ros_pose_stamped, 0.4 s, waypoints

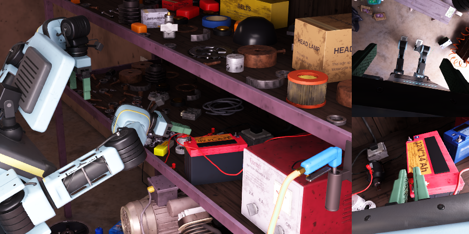R 736 -42 171, 90 -26 -36, -27 -96 0, 11. L 422 108 328, -1 -1 -100, 0 -100 1, 110. Camera -207 -1604 977, 46 80 -38, 86 -50 -1
right_pose: {position: {x: 0.7363, y: -0.0422, z: 0.1710}, orientation: {x: 0.816, y: -0.113, z: 0.561, w: 0.080}}
right_gripper: {position: 0.0112}
left_pose: {position: {x: 0.4224, y: 0.1077, z: 0.3285}, orientation: {x: 1.000, y: 0.000, z: -0.004, w: 0.003}}
left_gripper: {position: 0.1100}

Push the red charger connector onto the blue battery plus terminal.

right_pose: {position: {x: 0.7362, y: -0.0488, z: 0.1934}, orientation: {x: 0.816, y: -0.114, z: 0.561, w: 0.081}}
right_gripper: {position: 0.0000}
left_pose: {position: {x: 0.4221, y: 0.1077, z: 0.3285}, orientation: {x: 1.000, y: 0.000, z: -0.004, w: 0.003}}
